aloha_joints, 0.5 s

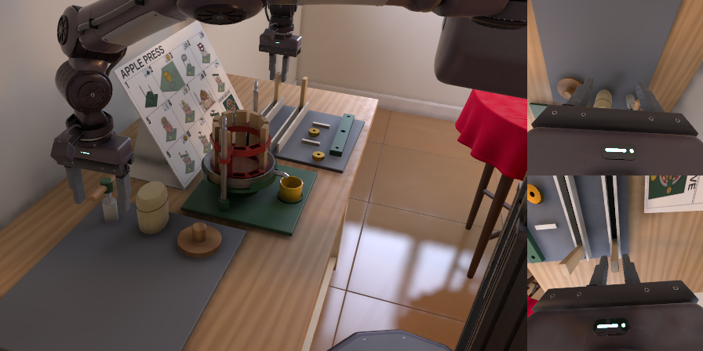R joints 81 35 -125 36 -57 27 8, 583 -457 115, 0 0 -100, 100 6 0, 24. L joints 90 30 -124 57 -60 18 42, 602 300 154, 0 0 -100, 99 17 0, 74. Torso joints 825. Base. Camera 99 827 663, 31 -78 -55, -92 -40 5
[1.573, 0.517, -2.170, 0.993, -1.046, 0.310, 0.728, 0.67, 1.412, 0.614, -2.190, 0.626, -0.997, 0.468, 0.134, 0.22, 0.825, 0.000, 0.000, 0.000]

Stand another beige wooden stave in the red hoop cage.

[1.573, 0.517, -2.170, 0.992, -1.046, 0.311, 0.728, 0.67, 1.414, 0.625, -2.182, 0.645, -0.992, 0.451, 0.139, 0.06, 0.825, 0.000, 0.000, 0.000]
